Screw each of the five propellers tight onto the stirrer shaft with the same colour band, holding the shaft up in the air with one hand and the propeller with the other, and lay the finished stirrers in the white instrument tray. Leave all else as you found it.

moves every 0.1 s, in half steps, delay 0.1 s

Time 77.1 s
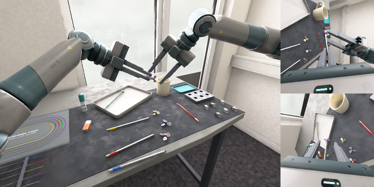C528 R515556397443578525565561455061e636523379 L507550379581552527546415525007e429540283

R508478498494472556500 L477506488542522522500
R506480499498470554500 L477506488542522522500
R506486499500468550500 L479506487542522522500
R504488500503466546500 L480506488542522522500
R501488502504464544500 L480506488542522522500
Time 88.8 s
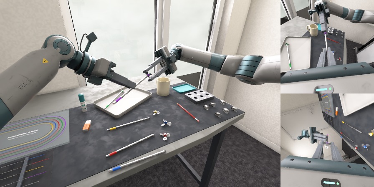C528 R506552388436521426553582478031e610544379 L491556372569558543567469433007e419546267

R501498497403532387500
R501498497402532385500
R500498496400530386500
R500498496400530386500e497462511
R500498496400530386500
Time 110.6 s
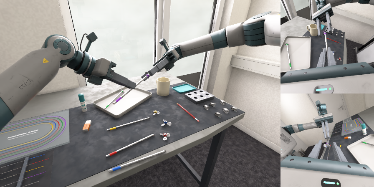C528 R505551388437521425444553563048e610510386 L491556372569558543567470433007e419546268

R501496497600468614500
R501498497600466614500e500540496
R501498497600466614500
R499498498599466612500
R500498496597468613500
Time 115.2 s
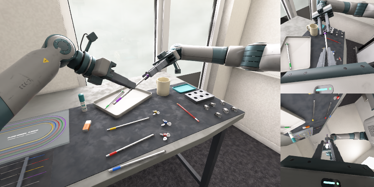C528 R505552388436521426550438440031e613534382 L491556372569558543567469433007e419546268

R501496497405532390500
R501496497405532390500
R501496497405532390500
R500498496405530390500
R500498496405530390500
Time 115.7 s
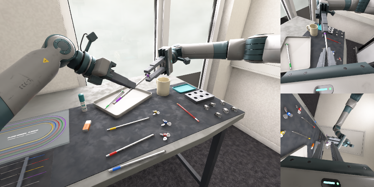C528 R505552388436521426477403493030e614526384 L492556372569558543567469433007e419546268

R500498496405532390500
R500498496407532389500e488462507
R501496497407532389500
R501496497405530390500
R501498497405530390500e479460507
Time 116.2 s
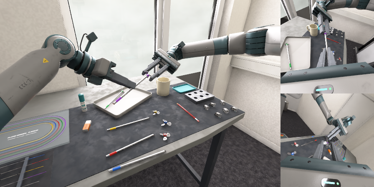C528 R505552388436521426426459553030e613519385 L492556372569558543567469433007e419546268

R500498496405530390500
R500498496407530389500
R500496496407530389500
R500496496405530390500
R500498496409528397500e470464503
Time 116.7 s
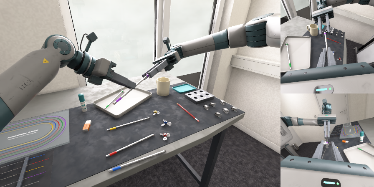C528 R505552388435522427444552565030e612510386 L492556372569558543567469433007e419547268

R501498497433520425500
R501498497460512456500
hold
hold
hold
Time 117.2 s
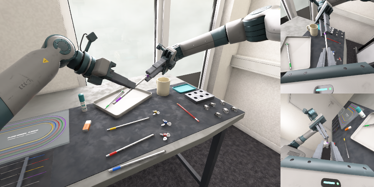C528 R505552388436522426480588543031e609505386 L491556372569558543567469433007e419546268

hold
R500496496500500500531
hold
hold
hold
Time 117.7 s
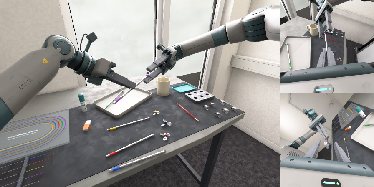C528 R505552388436522426481588543062e609505386 L491556372569558543567470433007e419546267

R503496501 L500496496
R516492516 L493498488
R532486533 L484504484501500502500
R541484541 L473516497501496506500
R541484541506498506500 L464528522503492514500
R529488527530488534500 L460540561505486522500
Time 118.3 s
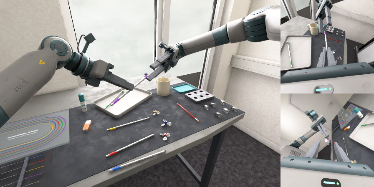C528 R509550393436522426481588543062e610505386 L489557371568559544568471433007e418546266

R515494515556480565500 L456546595507480530500
R506496503579472589500 L458550622510476535500
R503498501588470602500e500536500 L456550636511474537500
R502496499594468608500 L456548643512472539500
R501498497597468609500 L452546645512472539500
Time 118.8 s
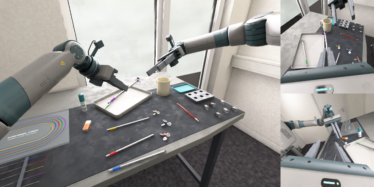C528 R512549396436522426439545565062e611509386 L481567392549569554581489442007e423543274

R500496496597468609500 L452546645513470541500
R500498496597468609500 L452550641513470541500
R500498496597468609500e500534496 L457556624514474538500
R500498496597468609500 L461560604510478531500
R498496496597468609500 L473560572509484520500
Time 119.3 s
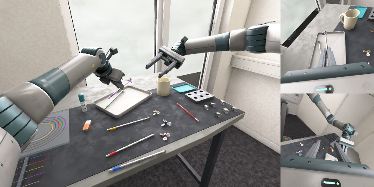C528 R512549396436522426427450548062e614516385 L472578419520573565589514457007e437538291

R500498496591470603500 L482556542
R498498496568478577500 L490540519
L496520505502498504500
hold
hold
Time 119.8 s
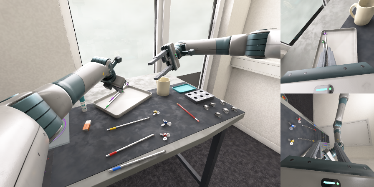C528 R512549396436522427464407503062e615521384 L469587427511572568590522463007e446539297

R500498496501498502500 L501498497
hold
hold
hold
R501496497529490532500 L500514496
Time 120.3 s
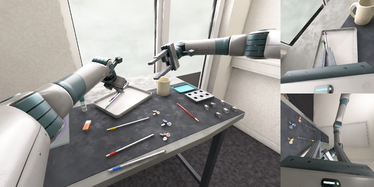C528 R512549396436522426466406502062e614522384 L469587427510572568590522463007e446539297

R501496497553482560500e491514500 L500532496502500499500
R501498497553482560500 L498546496
L498544496
R500496496514496517500 L499534498
L500526496
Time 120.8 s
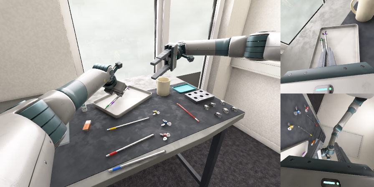C528 R512549396436522427494403476062e614523384 L469594427511572569590522463007e447543296

R500496496
L500506496500500500511
hold
hold
hold
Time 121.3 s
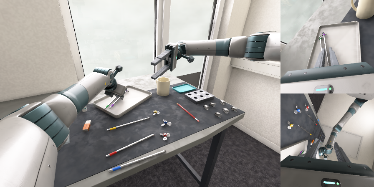C528 R512549396436522427495403475062e615524384 L469597427511572569590522463018e448545296

hold
hold
R503522485506500499500 L508474486497500499500
R508548473515502498500 L513454474494502501500
R513578461529504495500 L520444453489508504500
R514596456545510491464 L521450431484516504500
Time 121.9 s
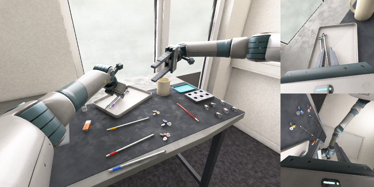C528 R513554394435525428495404471062e616524384 L470593425511573567590522462018e447544296

R514602456557514487500 L521464413479526503500
R514598460565518485500 L518474401477538499500
R516586466567520486500 L518482392475544496500
R517574472569524485500 L517486386476548490500
R515558478568526483500 L513486383480548488500
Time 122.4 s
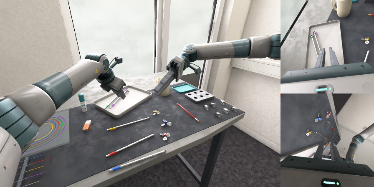C528 R516573387433555451482423439026e633522380 L474587409522582553580516442018e437539291

R514542483566528482500e546430488 L511486384483548486500
R512528489559526483500e527428494 L508488395488542486500
R511516491551524485500e511438499 L506488408491536487500
R511512494548522487500e498454501 L505490417493532488500
R511508499547522486500 L506490424496530489500
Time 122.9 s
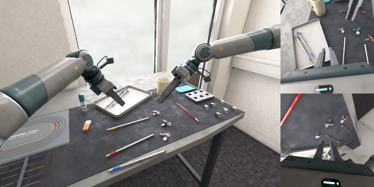C528 R518582384435576490462457418026e643510377 L476585389541583537562504421018e428539282

R510504501547522486500 L502490426496530489500
R509502504548524483500 L503490423499530487500
R509502509548528483500 L502494421501530486500
R504508511541526484500 L505504426502526487500
R498518513533522489500 L504514441506518490500
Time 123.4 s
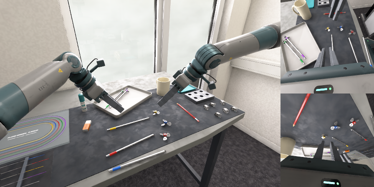C528 R521584385446581524446488417026e640508379 L477584374554580526545499411018e422542275

R497522511520514491500 L505518459
R497516506
L503506489
hold
hold
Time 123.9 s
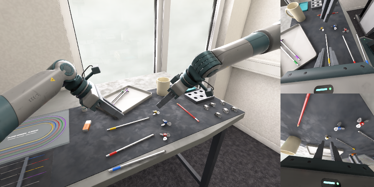C528 R520587387452579537439500421026e633512381 L477587368558577525539500408018e420546269

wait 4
R501500497
hold
hold
hold
R497500499 L502500499
R488510507 L516514505
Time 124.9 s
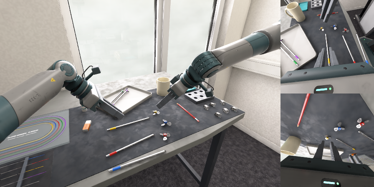C528 R520587387452579537439500421026e633512381 L477587368558577525539500408018e420546268

R478522514e473506508 L532530512502500499500
R470530521501502502500 L543544515
R470536524 L545548516
R475536521 L539546513
R480534513 L531542510
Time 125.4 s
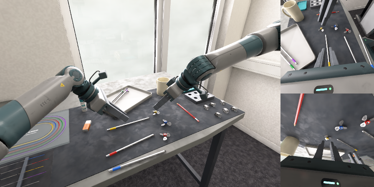C528 R517592390452579537439500421026e629514382 L483593370559577525539500408018e423550271

R489528509 L519534505
R493524504 L513526502
L504516500500500500500
R496506497
hold
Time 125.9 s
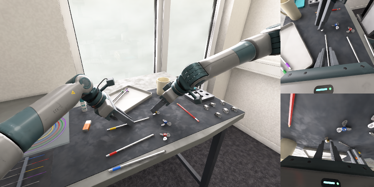C528 R514598392452579538438500421026e626518383 L487599372559577525539500408018e427553272

hold
hold
R499498498500500500474 L501498497500500500482
hold
hold
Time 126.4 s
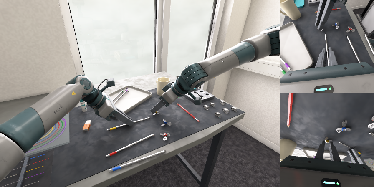C528 R514598392452579538438500421011e625518383 L487600372559577525539500408007e427553273

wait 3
R504476503 L502474499
R509454511502498499500e507464501 L507448501499498498500
R516432530506494494500 L517418506491492491500
R522424545513488491500 L526402511480484481500
R527430553520482487500 L532404512468474472500
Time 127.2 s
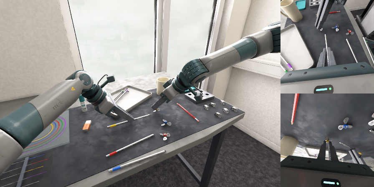C528 R515593394452579538439501421011e627514383 L488594372559577525540498409007e426551274

R526442556523478483500 L535416513461468467500
R524454551526476481500 L534428511457464464500
R520462548528476480500 L534438511456464462500
R517466543530474479500 L532442512455464461500
R516470541531474481500e504472498 L533446514455464461500
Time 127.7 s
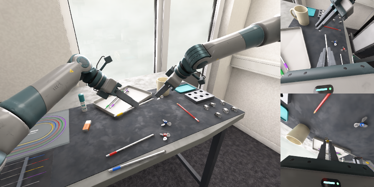C528 R519582405454578543452519414011e632505382 L494578375570568520554467423007e429546280

R513472541531472481500 L533448514455462461500
R512474539530472479500 L534448516455462461500
R510474538530474479500 L532450517455462461500
R509476536530474479500 L532452517455462461500
R505478534528474480500 L532454517455462461500
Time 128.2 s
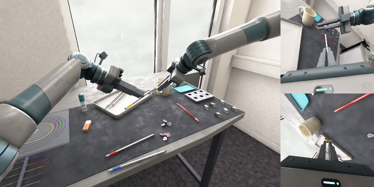C528 R522577413456575550472542413011e633500381 L501569379582554520557432453007e431547282

R503480530528472480500 L532456517455462461500
R501480527529472482500e496482500 L532456517455462461500
R499480523531472481500 L530458518455462461500
R497482520531474481500 L528460517455462461500
R494482515530474479500 L526464518455462461500e508528489
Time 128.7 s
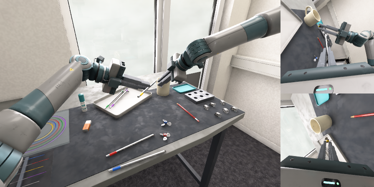C528 R523574420456570556495560420011e633497381 L507560383588539528543410491007e432550281

R492484511530474479500 L523466517455462461500
R490484508530472479500e490502503 L521466518457462460500
R489484504530472479500e499512503 L520468516457462460500
R486482499530472479500 L519472514457464460500
R482480487529474482500 L519474514459466463500
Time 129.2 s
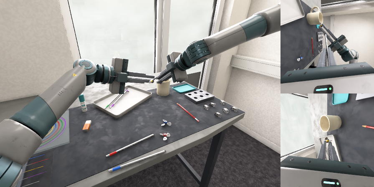C528 R521571423454564561518574435011e632496381 L512554387587526542515405527007e432554278

R476476477525476484500 L516476512464470467500
R477474462518482488500 L511482508474480478500
R480472459 L505488504486488487500
R487480464 L502494499
hold
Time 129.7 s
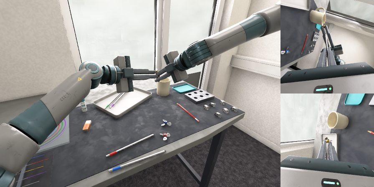C528 R518567419451560564534580451011e629495382 L515550390583519552490413548007e431555276

hold
hold
hold
R499492489502500499500
R498486483
R496482477
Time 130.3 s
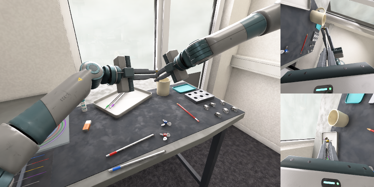C528 R517565416451560564535580452011e629495382 L515550390583519553489413549007e431555276

R496482472
R496482472
R497484474
R497486479
R497490481e492492502
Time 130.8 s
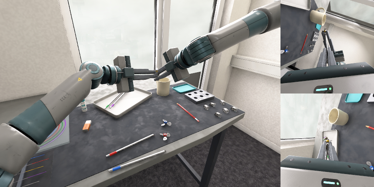C528 R516562411451559564535580452011e628493382 L515550390583519553489413549007e431555276

R498492485e489492501
R498492488
R499494489
hold
R499496494499496494500 L501498497500502504500
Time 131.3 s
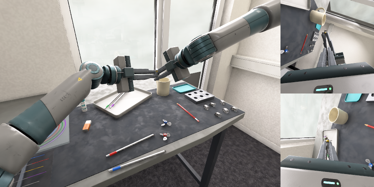C528 R516561409452559564535580452011e627492382 L515550390583519553489413549007e431555276

R499496494499492487500 L499498498501506511500
R499498494497486474500 L499496498502510520500
R501498493497480465500 L499496498504514528500
R501498493496478459500 L499496498504516532500
R503498494495476457500 L502496499505518534500
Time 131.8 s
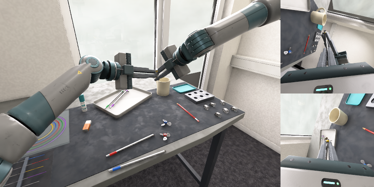C528 R516562409456567560549574454011e625487382 L515550390583527548501412548007e430550278

R502498495495476457500e462458498 L500496500503518535500
R503498494495476457500 L502496499503518535500
R501498493495478462500 L499498498503516530500
R502496495495482471500 L499498498504514523500
R501500497497488481500
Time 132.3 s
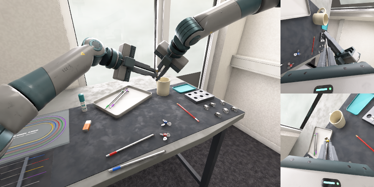C528 R517562408468579551574555462011e618478381 L515550390580544540525414544007e430538285

R502502504499494489500
hold
R502500504
hold
hold
